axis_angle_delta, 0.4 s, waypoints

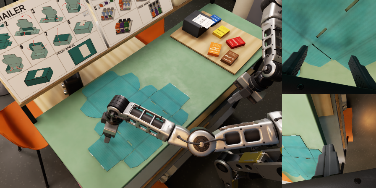R 264 135 114, 35 22 -91, -94 11 -34, 0. L 575 535 43, 22 11 -97, -45 89 0, 80. Base. Camera 183 797 925, 38 -44 -81, -76 -65 0

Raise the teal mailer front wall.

right position: 0.0 0.0 0.0; rotation: 0.13 0.32 0.94 0.1
left position: 0.0 -0.1 -2.0; rotation: -0.02 0.00 -1.00 0.5
base: 0.0 0.0 0.0
